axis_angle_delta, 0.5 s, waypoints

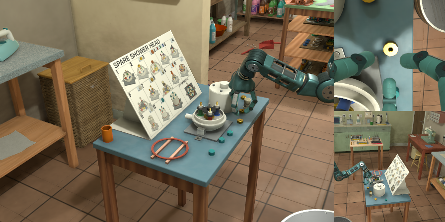R 458 -72 63, 0 0 -100, -57 82 0, 36, tips 0 -30 152, 21 12 152, -21 12 151. Base. Camera 480 1232 766, 18 -86 -48, -98 -19 -2

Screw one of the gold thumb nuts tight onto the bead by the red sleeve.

position: -0.6 -0.5 -2.0; rotation: -0.03 0.05 -1.00 4.5; gripper: 3.7; thumb: 0.0 0.3 0.0; index: 0.2 0.1 0.2; middle: -0.3 0.1 0.2
base: 0.0 0.0 0.0
